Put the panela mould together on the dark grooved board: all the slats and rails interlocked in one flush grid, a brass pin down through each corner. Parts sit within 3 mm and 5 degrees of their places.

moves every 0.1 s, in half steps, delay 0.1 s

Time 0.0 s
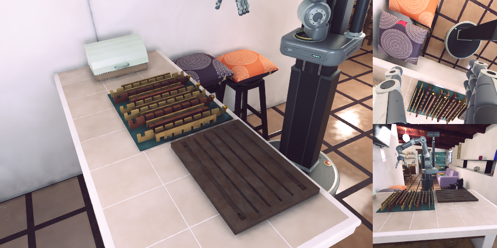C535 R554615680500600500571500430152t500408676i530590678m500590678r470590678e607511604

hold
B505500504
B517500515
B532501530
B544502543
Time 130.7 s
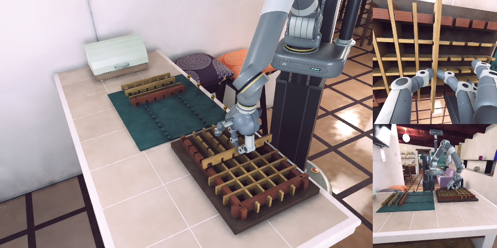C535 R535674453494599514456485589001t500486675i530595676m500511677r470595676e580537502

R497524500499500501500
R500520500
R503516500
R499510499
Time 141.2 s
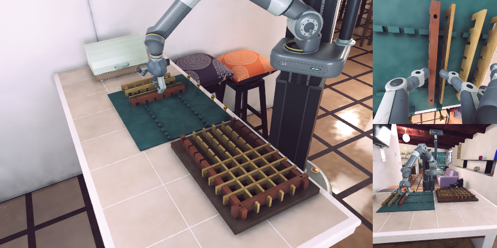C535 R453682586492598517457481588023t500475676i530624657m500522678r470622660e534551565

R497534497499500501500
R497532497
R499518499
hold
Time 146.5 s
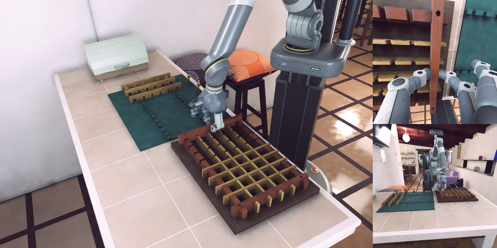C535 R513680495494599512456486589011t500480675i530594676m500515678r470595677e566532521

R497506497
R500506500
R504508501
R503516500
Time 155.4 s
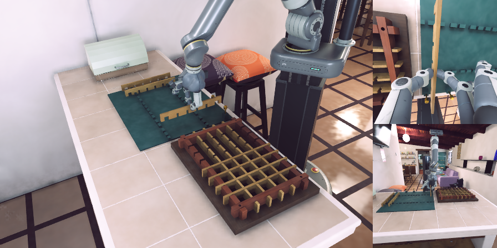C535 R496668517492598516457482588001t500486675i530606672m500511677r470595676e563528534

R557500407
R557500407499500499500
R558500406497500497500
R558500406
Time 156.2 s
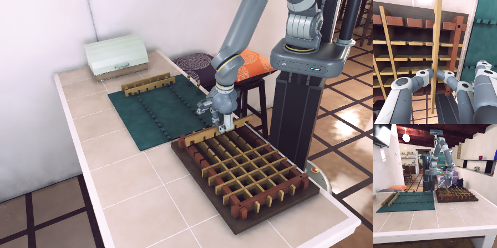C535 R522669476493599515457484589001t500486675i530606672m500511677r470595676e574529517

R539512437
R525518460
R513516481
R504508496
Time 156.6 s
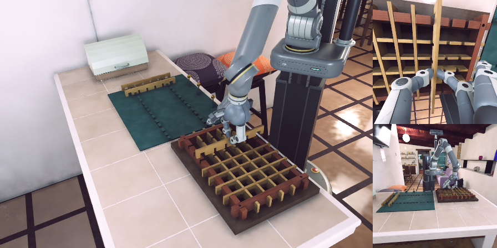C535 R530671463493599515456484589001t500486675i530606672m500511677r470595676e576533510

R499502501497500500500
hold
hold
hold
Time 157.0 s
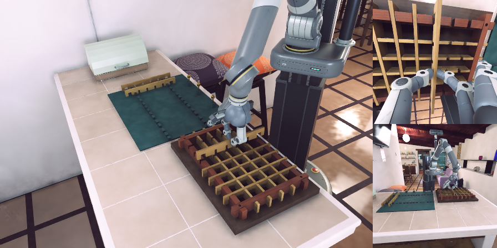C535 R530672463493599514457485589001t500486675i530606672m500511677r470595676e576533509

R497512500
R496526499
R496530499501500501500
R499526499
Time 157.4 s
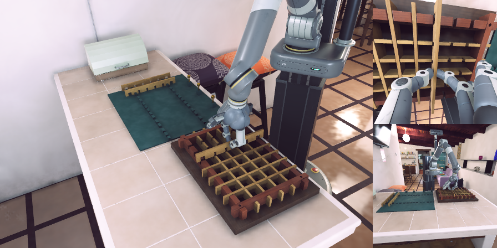C535 R529676463493599514456485589001t500486675i530606672m500511677r470595676e575535508

R500520500
R501516501
R500512500
R497506500
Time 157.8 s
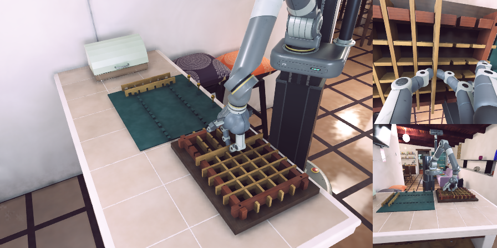C535 R529680463493599514457484589001t500486675i530606672m500511677r470595676e574538506

R500502500
R501504501
R500510500
R499516499m500473486
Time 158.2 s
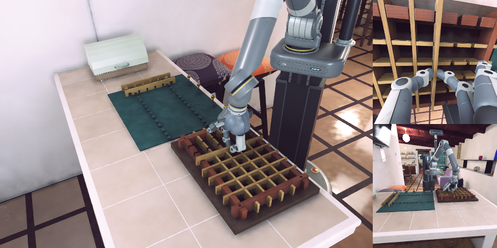C535 R529681463492599514457484589001t500486675i530606672m500511677r470595676e574538505

R499518499
R500516500
R500510500
hold
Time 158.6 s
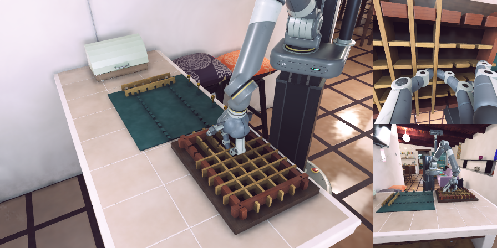C535 R529684463492599514457484589001t500486675i530606672m500511677r470595676e573540504

hold
Rt500509496i500501499m500486494
Rt500499500i500501500m500499500
Rt500498500m500501500
Rt500497500i500502499m500502500
Rt500496500m500503499
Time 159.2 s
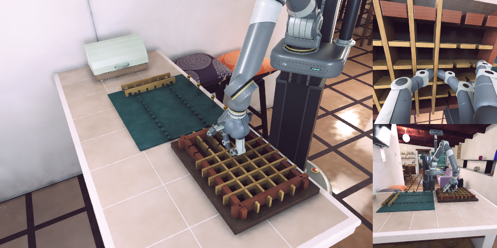C535 R529684463493599514457484589004t500485675i530605672m500513678r470596676e573540503

Rt500495500i500506496m500504499r500506497
Rt500493501i500511492m500505500r500514493
Rt500493501i500509493m500503501r500518490
R501496499t500492502i500509493m500502501r500524484
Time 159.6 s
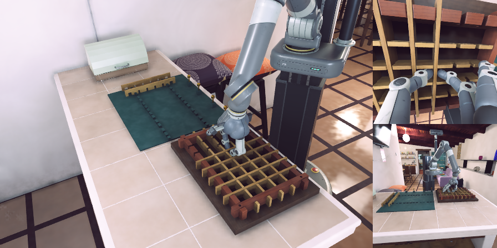C535 R529684463493599514457484589012t500483675i530613667m500518677r470604672e573540504

R501484499i500509492r500516488
R499470501t500499500i500509493m500498499r500511491
R493460513t500508498i500502498m500490497r500501499
R479464536t500515495i500493505m500481492r500498502
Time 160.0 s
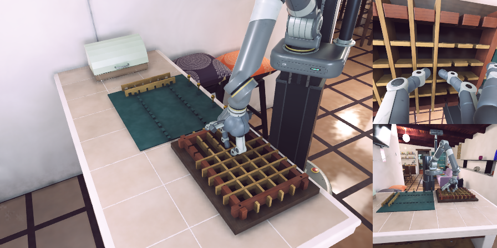C535 R529681463493599514457484589018t500477676i530621660m500519678r470621660e574538505

R461478563t500502499i500501499m500498499r500504497e482478541
R450490583t500498501i500504496m500506503
R446498593501500499500
R446500593t500497502m500506503
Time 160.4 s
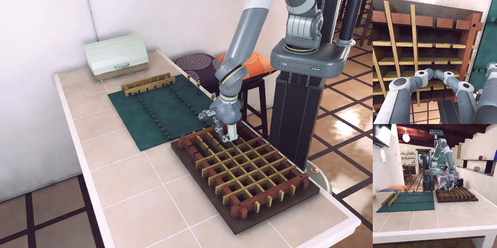C535 R521676476493599514457484589003t500484674i530621660m500511675r470622659e572533513

R445500594501500501500
R442500594501500501500i500501500
R445500594
R445500594e469498546
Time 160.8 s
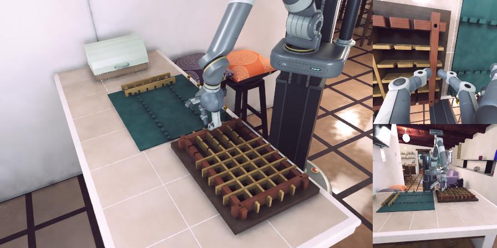C535 R509676496492599515456484588012t500481676i530625656m500517678r470624657e566531522

R445498594501500501500e469500546
R443498595e471502541
R443500593501500501500e471504541
R443500593e469508543
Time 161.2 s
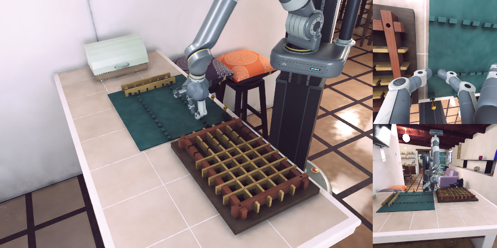C535 R497676517492599515456483588012t500481676i530625657m500517678r470624657e559531532

R445500594503500500500e471510544
R446500595
R443500595
R443500595501502501500
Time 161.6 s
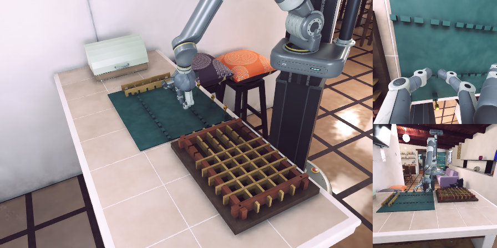C535 R484676538492598516456482588012t500481676i530625657m500517678r470624657e552533542

R445500594
R445500594501500501500
R445498594
R445500594
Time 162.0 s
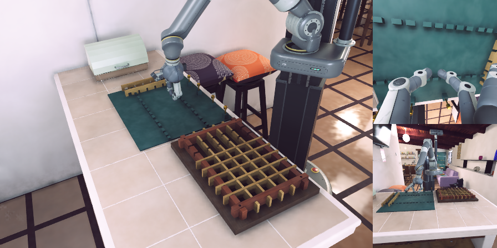C535 R472676559492598517456481588012t500481676i530625657m500517678r470624657e546537552

R443500593501500501500e471528553
R445500594
R445500594
R443500593
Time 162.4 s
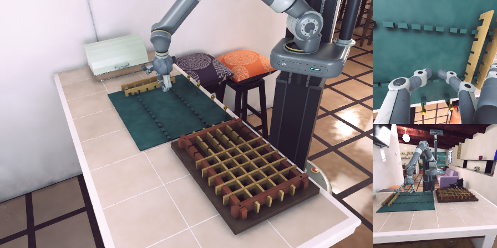C535 R459676580492598517456481588012t500481676i530625657m500517678r470624657e539543563

R443500593503500503500
R446500593
R449504587
R458514571
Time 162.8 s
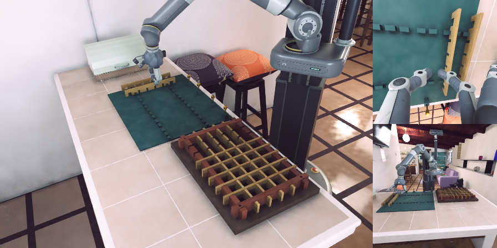C535 R447676600492598518456480588012t500481676i530625657m500517678r470624657e533553574

R474528544
R488528521
R496516504
R500506500
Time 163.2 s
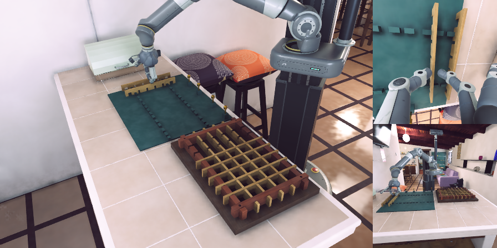C535 R440681612492598518456480588012t500481676i530625657m500517678r470625657e529563580

hold
hold
hold
R499516499e499508507
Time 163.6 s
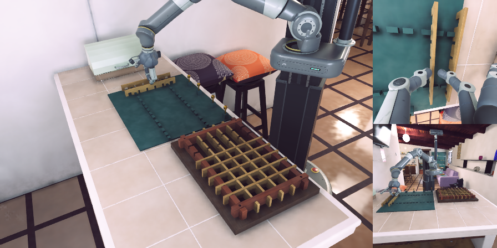C535 R440682612491598519456479588012t500481676i530625657m500517678r470625657e529563579

R497532497500500503500
R497532500
R499520499
R501508499
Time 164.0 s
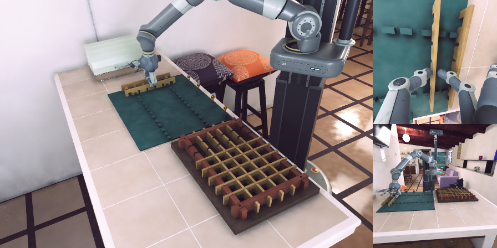C535 R439687611490598519457479588012t500481676i530625657m500517678r470625657e528566580

hold
hold
Rt500504500m500495500
Rt500505500
Rt500505500m500494500
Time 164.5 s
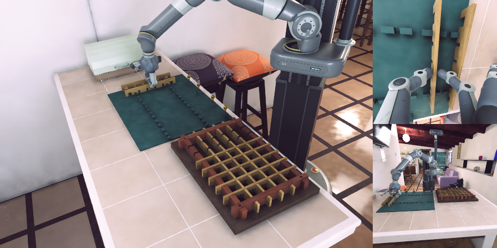C535 R440688611490598519457479588011t500481676i530625657m500516678r470625657e527566580

Rt500505500m500494500
Rt500504498m500493497r500499501
Rt500510495i500496503m500483492r500494505
Rt500517491i500493506m500474485r500493506
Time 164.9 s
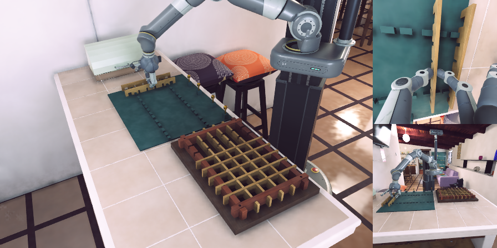C535 R440688611490598519457479588004t500485676i530625657m500513679r470624657e527566580

Rt500518491i500492507m500473485r500492506
R500496500t500519491i500492506m500472485r500492506
R500488500t500518492i500492506r500492506
R500474500i500492506r500492505
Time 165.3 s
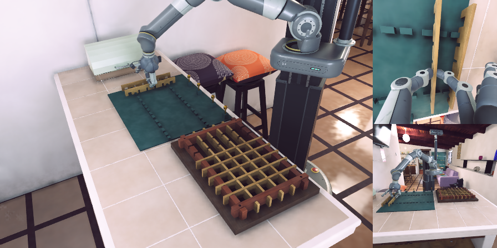C535 R440688611490598519457479588001t500486675i530617664m500511678r470616664e527566580

R500450500i500492505r500492505
R501430499i500492505r500492505
R508428486i500496502m500473486r500492505
R521440467i500495503r500492505
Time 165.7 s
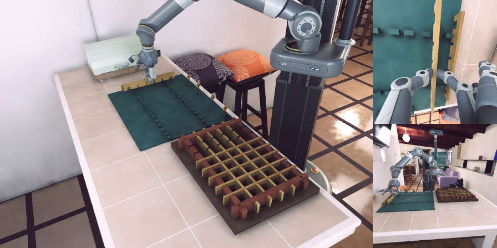C535 R439678611490598519457479588001t500486675i530606671m500511678r470607670e530560580

R536462443i500495503r500492504
R549480422
R554492410500500497500e531452460
R557496407r500497501
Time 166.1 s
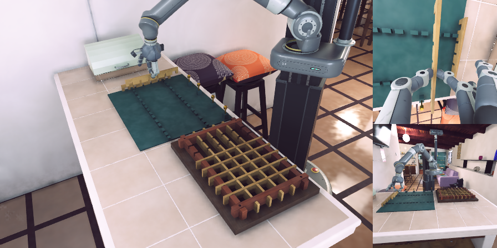C535 R447669600490598519457479588001t500486675i530601674m500511678r470597675e536548573

R557500407497500497500
R557500407
R557500407
R555500409
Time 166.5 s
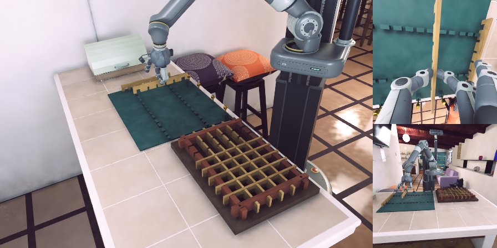C535 R459668579490598518456480588001t500486675i530601674m500511678r470594676e543539563

R555500409499500499500
R557500407497500497500
R558500409e528478466
R555498409e528480466
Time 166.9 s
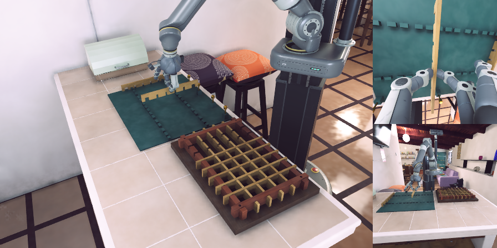C535 R472668559491598517457481588001t500486675i530601674m500511678r470594676e550533553

R555500409
R557500407499500499500
R558500406
R557498407497500497500
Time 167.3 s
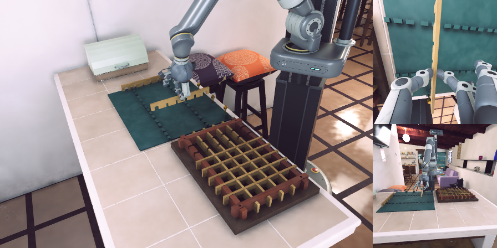C535 R484668539491598516456482588001t500486675i530601674m500511678r470594676e557529544

R555500409
R555500409
R557500407499500499500e524496467
R557500407e521498470
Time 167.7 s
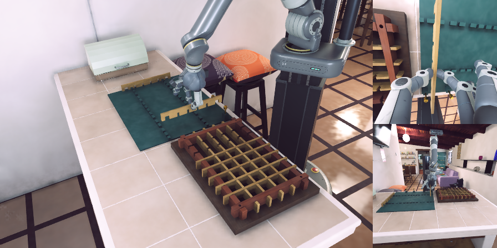C535 R497668518492599515456483588001t500486675i530601674m500511678r470594676e563527535

R557500410499500499500
R555500409
R557500407499500499500
R555500409
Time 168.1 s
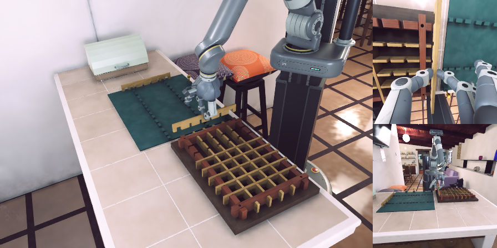C535 R509668498493599515457484589001t500486675i530601674m500511678r470594676e568527527

R554500413499500499500
R550504420
R537514439499500499500
R524520462
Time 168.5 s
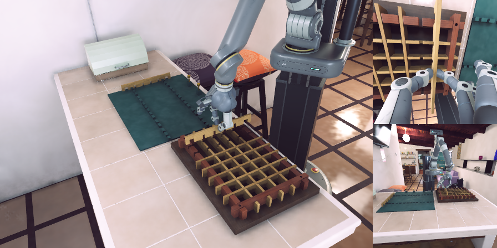C535 R521669479493599514457484589001t500486675i530601674m500511678r470594676e573529519

R508516483
R501508496497500500500
hold
hold
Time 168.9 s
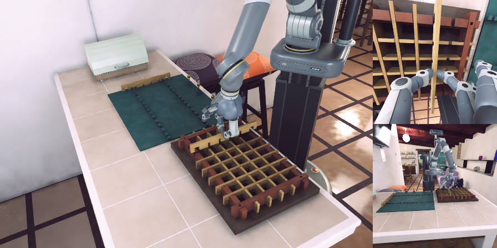C535 R525672473494599514456485589001t500486675i530601674m500511678r470594676e573531515

hold
R500500500
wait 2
R497514500e487508499
R496526501500498500500
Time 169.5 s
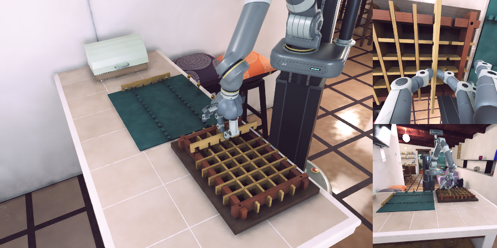C535 R525672474494599513456486589001t500486675i530601674m500511678r470594676e573531515

R497530500
R500526500
R500520500
R500518500
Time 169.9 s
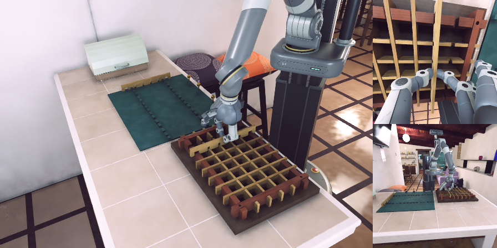C535 R524678474494599513456486588001t500486675i530601674m500511678r470594676e570534513

R499512499
R499506499
R501504501
R506504503
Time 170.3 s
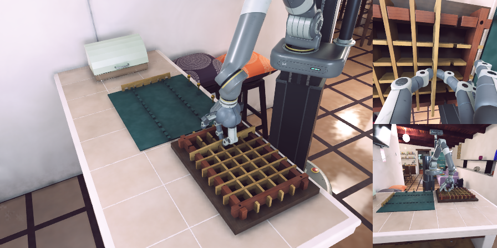C535 R524680473494599513456485588001t500486675i530601674m500511678r470594676e569536512

R506512503
R503520500
R501522501
R501524501
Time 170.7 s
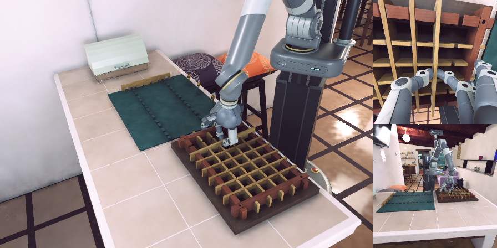C535 R524682473493599513456486589001t500487675i530601674m500511678r470594676e569536511

R501522501
hold
hold
R499512501
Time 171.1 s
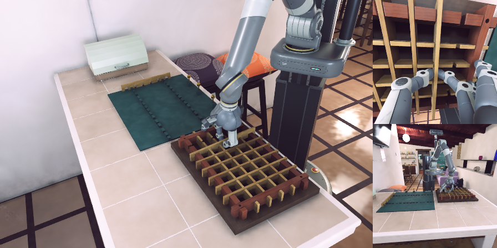C535 R524683473493599513456486589001t500487674i530601674m500512678r470595676e568537510

R496512499
hold
hold
R499510501501500501500
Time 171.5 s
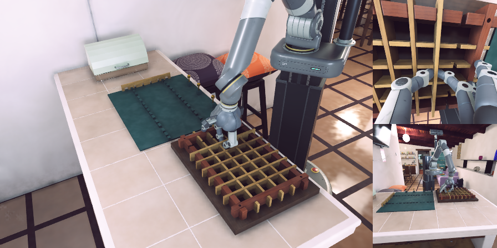C535 R524684473494599514456485588001t500487675i530601674m500512678r470597675e568538510

R501512501504500504500m500471485
R501514501506500503500
R501516501506500503500
hold
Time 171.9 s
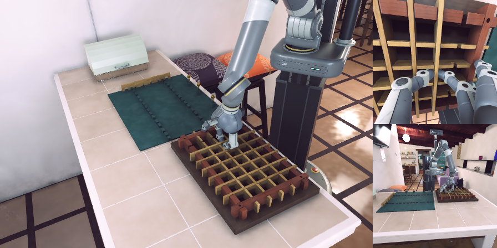C535 R524685473491598517456481588001t500487675i530601674m500512678r470596675e570539507

hold
hold
R500512503
R501510501t500512494m500478489r500499501
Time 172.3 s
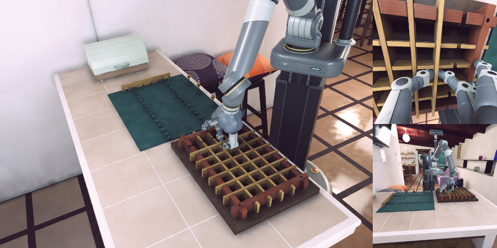C535 R524685473491598517456481588001t500488675i530601674m500512678r470596675e570539507

R501508501t500504498m500492497r500499500
Rt500499500m500501500r500499500
Rt500498500m500502500r500500499
Rt500496500m500503500r500501500
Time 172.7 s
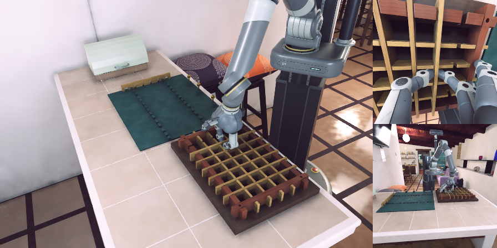C535 R524685473491598518456480588002t500487675i530601674m500513678r470596675e570539507

Rt500495500m500504500r500500501
Rt500492501i500512493m500505500r500512494
R501508499t500490502i500514491
Rt500489502i500513491r500517489
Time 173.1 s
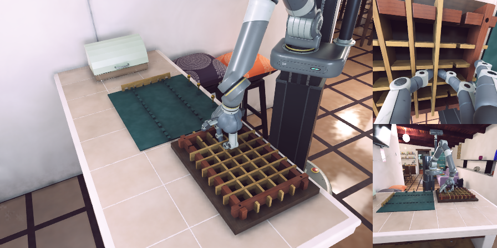C535 R524685474491598517456480588009t500485674i530606671m500518678r470601673e570539507

Rt500489502i500509493r500516489
Rt500488503i500511491r500514490
R503498494t500488503i500510492r500509493
R503484494t500492502m500498499r500507495
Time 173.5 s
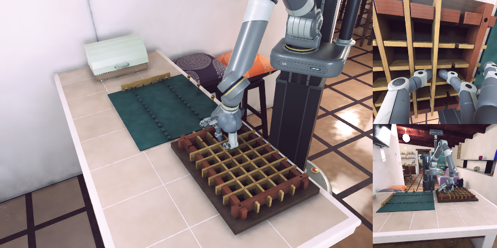C535 R524685474491598518456480588013t500482674i530617663m500519678r470618662e570539507

R501468499t500501500i500501499m500492497r500502498
R496458510t500511497i500496503m500484494r500495504
R478464537t500519493i500493506m500476489r500493506
R463478564t500501500i500503498m500505502r500503498e485480538
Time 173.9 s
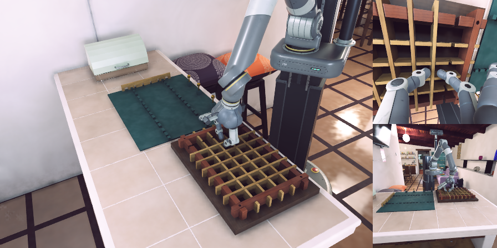C535 R524679475490598519456479587010t500479675i530622659m500512676r470622659e573535509

R451492581t500496502e475486543
R446498590e474490541
R446500593e474492541
R446500593e472494543
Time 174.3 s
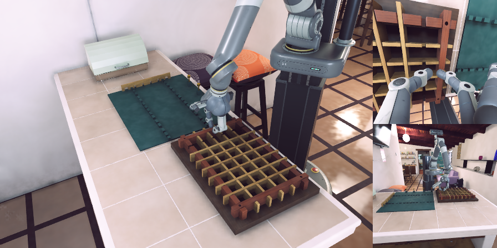C535 R514676491491598519456479587010t500482675i530624658m500515677r470624658e568532518

R443500593
R443500593
R446500593
R446500593
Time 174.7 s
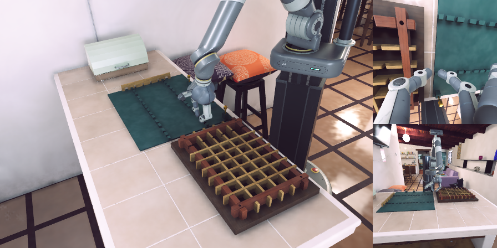C535 R501676512491598519456479587012t500481676i530625657m500517678r470625657e562531528

R446500593
R445500591
R445498591e469508551
R446500593
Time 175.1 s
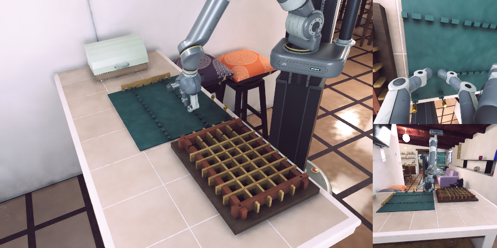C535 R489676532491598519456479587012t500481676i530625657m500517678r470625657e556532537

R446500593
R446500593
R446500593
R445500594
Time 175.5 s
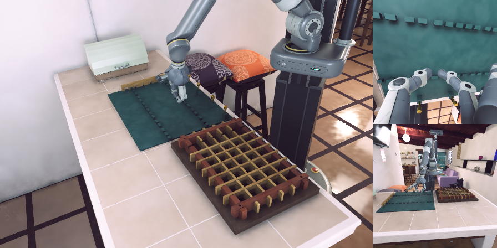C535 R477676552491598519456479587012t500481676i530625657m500517678r470625657e549535548

R443498593
R446500593e472524557
R446500593
R446500593
